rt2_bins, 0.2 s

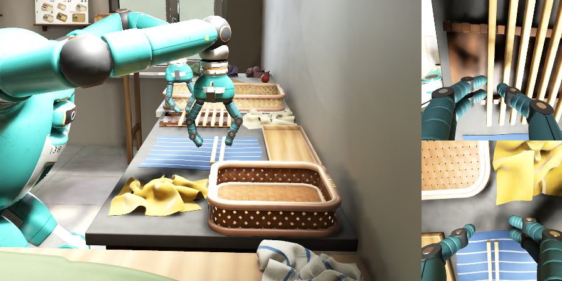R 572 -223 96, 0 0 -100, -100 1 0, 49, tips 0 -34 146, 12 33 147, -12 33 147. L 448 305 54, 10 0 -100, 100 -1 10, 15, tips 0 16 146, 12 -16 147, -12 -15 146. Base. Camera 609 -1269 391, -4 96 -27, 100 4 0

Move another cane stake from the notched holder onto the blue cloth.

0 128 128 128 128 128 128 154 128 128 128 128 128 128 128 128 128 127 140 122 128 128 128 225 128 128 128 128 128 128 128 128 128 128 128 128
